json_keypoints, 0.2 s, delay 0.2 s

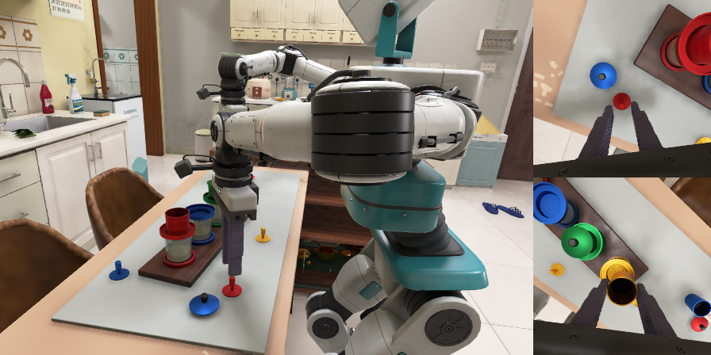R 444 -136 166, 0 0 -100, 42 -91 0, 49. L 385 238 73, 0 0 -100, 42 -91 0, 31. Base. Camera 300 789 439, 4 -95 -32, -100 -6 4
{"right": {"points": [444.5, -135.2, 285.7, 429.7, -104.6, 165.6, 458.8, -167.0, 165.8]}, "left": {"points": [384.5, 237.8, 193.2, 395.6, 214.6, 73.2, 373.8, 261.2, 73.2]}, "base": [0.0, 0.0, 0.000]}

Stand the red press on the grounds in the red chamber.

{"right": {"points": [444.2, -123.6, 277.3, 430.9, -95.0, 157.3, 457.5, -152.1, 157.3]}, "left": {"points": [384.1, 238.6, 184.9, 395.2, 215.5, 64.9, 373.3, 262.0, 64.9]}}
